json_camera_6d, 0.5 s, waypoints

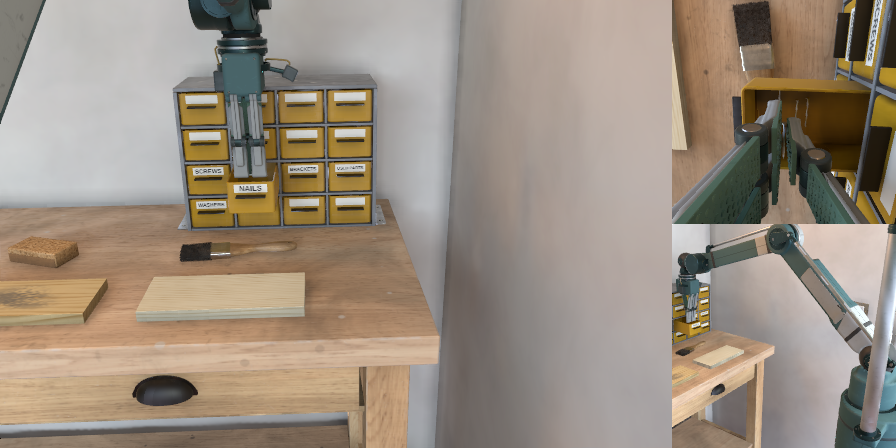R -164 -112 1150, 2 94 34, -5 -34 94, 5. Camera 480, -1 -93 -37
{"arm": {"position": [-0.164, -0.112, 1.150], "rotation": [-0.999, 0.032, -0.043, -0.052, -0.340, 0.939], "gripper": 0.005}}

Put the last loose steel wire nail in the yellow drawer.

{"arm": {"position": [-0.164, -0.068, 1.166], "rotation": [-0.999, 0.033, -0.043, -0.052, -0.340, 0.939], "gripper": 0.020}}
